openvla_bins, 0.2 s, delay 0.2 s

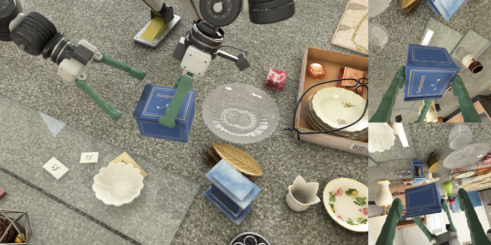R -135 -70 745, 82 53 22, 34 -76 56, 124. L -25 -40 689, -38 70 60, -15 60 -79, 104. Camera 810, -1 -60 -80

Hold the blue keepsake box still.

128 128 128 128 128 128 255 128 127 129 128 130 129 183
